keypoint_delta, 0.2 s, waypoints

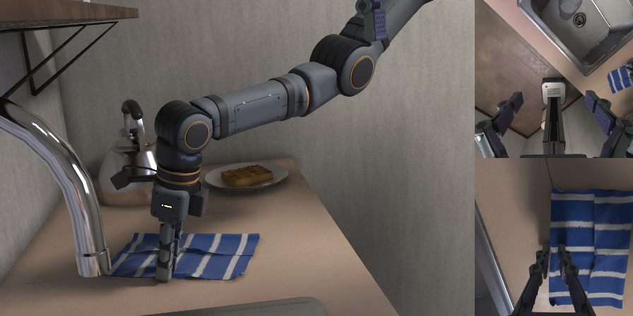R -142 373 766, -23 97 8, 20 -4 98, 15. L 170 36 465, 0 100 0, -76 0 65, 106. Camera 394, -2 26 96, 100 8 0

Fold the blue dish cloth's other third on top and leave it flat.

R500501505504499515498500486 L500500500499500501499500501
